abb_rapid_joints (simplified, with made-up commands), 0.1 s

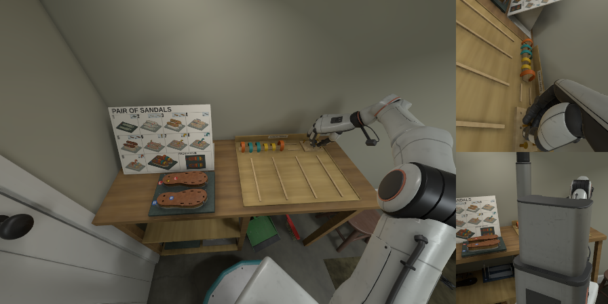R joints -11 40 60 15 87 -137, 729 267 858, 26 7 -96, -29 96 -1, 0, tips 22 56 176, 33 79 178, 8 76 177, -14 58 82, -31 58 75. Torso joints 321. Base. Head 43 46. Camera 1 212 1389, 51 47 -72, 68 -73 0
MoveAbsJ [-10.8,40.5,60.3,15.0,86.6,-137.1], v10, fine, tool0;
g_MoveTo 0.0;
Set_thumb [21.5,56.1,176.3];
Set_index [33.4,78.9,178.0];
Set_middle [8.5,75.8,177.3];
Set_ring [-14.2,58.0,82.3];
Set_little [-30.6,57.9,74.6];
Set_torso [321.2];
Set_base [0.0,0.0,0.0];
Set_head [43.0,46.1];

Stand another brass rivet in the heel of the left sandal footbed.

MoveAbsJ [-10.9,39.6,58.4,13.5,89.0,-136.1], v150, fine, tool0;
g_MoveTo 0.3;
Set_thumb [21.9,60.8,175.0];
Set_index [33.0,76.6,177.2];
Set_middle [8.6,73.3,176.2];
Set_ring [-14.4,59.2,82.0];
Set_little [-30.4,58.7,74.4];
